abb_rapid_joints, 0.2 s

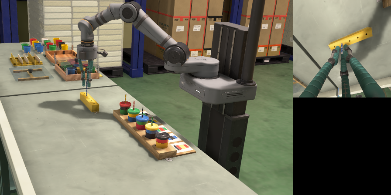R joints 4 40 47 73 -19 71 -84, 542 -325 104, 0 0 -100, -34 94 0, 17. Torso joints 786. Base. Camera 1111 1427 706, -44 -83 -34, -89 44 6
MoveAbsJ [3.8,40.3,46.7,73.2,-19.4,70.7,-83.7], vmax, fine, tool0;
g_MoveTo 16.9;
Set_torso [786.5];
Set_base [0.0,0.0,0.0];

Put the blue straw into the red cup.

MoveAbsJ [3.9,40.3,46.6,73.1,-19.4,70.9,-83.8], vmax, fine, tool0;
g_MoveTo 7.0;
Set_base [0.0,0.2,0.0];
